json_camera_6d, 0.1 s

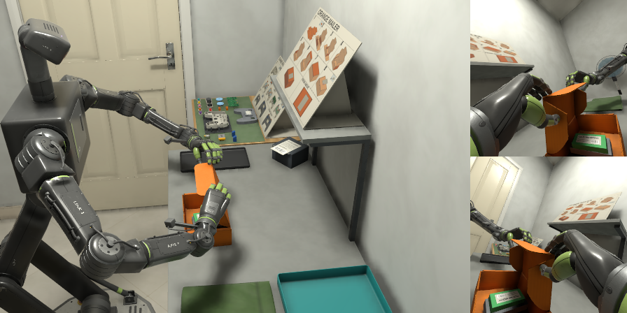R -73 133 1511, 4 -4 100, 33 -94 -5, 31, tips 15 26 124, 21 71 125, 4 73 125, -12 67 122, -27 70 110. L -100 34 1680, 27 84 -47, -44 54 72, 49, tips 15 -12 125, 21 -76 125, 4 -76 126, -13 -76 122, -28 -78 109. Base. Camera 1850, -1 -86 -52
{"right": {"position": [-0.073, 0.133, 1.511], "rotation": [-0.944, -0.328, 0.022, 0.327, -0.944, -0.045], "gripper": 0.031, "thumb": [0.015, 0.026, 0.124], "index": [0.021, 0.071, 0.125], "middle": [0.004, 0.073, 0.125], "ring": [-0.012, 0.067, 0.122], "little": [-0.027, 0.070, 0.110]}, "left": {"position": [-0.100, 0.034, 1.680], "rotation": [-0.860, -0.016, -0.510, -0.436, 0.542, 0.718], "gripper": 0.049, "thumb": [0.015, -0.012, 0.125], "index": [0.021, -0.076, 0.125], "middle": [0.004, -0.076, 0.126], "ring": [-0.013, -0.076, 0.122], "little": [-0.028, -0.078, 0.109]}, "base": [0.000, 0.000, 0.000]}

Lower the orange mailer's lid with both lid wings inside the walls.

{"right": {"position": [-0.090, 0.144, 1.515], "rotation": [-0.973, -0.211, 0.090, 0.204, -0.976, -0.080], "gripper": 0.032, "thumb": [0.015, 0.025, 0.124], "index": [0.021, 0.070, 0.125], "middle": [0.004, 0.073, 0.125], "ring": [-0.012, 0.067, 0.122], "little": [-0.027, 0.070, 0.110]}, "left": {"position": [-0.117, 0.043, 1.682], "rotation": [-0.889, 0.095, -0.449, -0.321, 0.570, 0.757], "gripper": 0.048, "thumb": [0.015, -0.015, 0.124], "index": [0.021, -0.074, 0.125], "middle": [0.004, -0.075, 0.125], "ring": [-0.013, -0.073, 0.122], "little": [-0.028, -0.075, 0.109]}, "base": [0.000, 0.000, 0.000]}
